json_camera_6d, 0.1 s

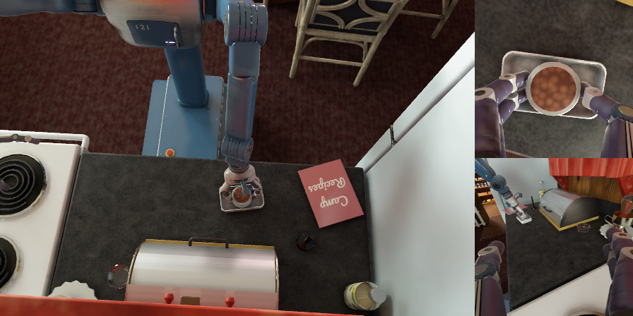R -613 13 1049, 88 47 3, -45 85 -28, 126, tips 0 -75 146, 12 74 147, -12 74 147. L 13 121 1203, 5 65 76, -98 18 -9, 55, tips 0 36 145, 12 -36 146, -12 -36 146. Camera 1196, 1 -36 -93
{"right": {"position": [-0.613, 0.013, 1.049], "rotation": [0.155, -0.239, -0.959, -0.446, 0.849, -0.284], "gripper": 0.126, "thumb": [0.000, -0.075, 0.146], "index": [0.012, 0.074, 0.147], "middle": [-0.012, 0.074, 0.147]}, "left": {"position": [0.013, 0.121, 1.203], "rotation": [0.196, 0.735, -0.648, -0.979, 0.183, -0.089], "gripper": 0.055, "thumb": [0.000, 0.036, 0.145], "index": [0.012, -0.036, 0.146], "middle": [-0.012, -0.036, 0.146]}}

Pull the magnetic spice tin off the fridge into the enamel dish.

{"right": {"position": [-0.613, 0.013, 1.050], "rotation": [0.155, -0.239, -0.959, -0.447, 0.849, -0.283], "gripper": 0.126, "thumb": [0.000, -0.075, 0.146], "index": [0.012, 0.074, 0.147], "middle": [-0.012, 0.074, 0.147]}, "left": {"position": [0.013, 0.123, 1.208], "rotation": [0.196, 0.735, -0.649, -0.979, 0.183, -0.089], "gripper": 0.040, "thumb": [0.000, 0.010, 0.137], "index": [0.012, -0.013, 0.141], "middle": [-0.012, -0.013, 0.141]}}
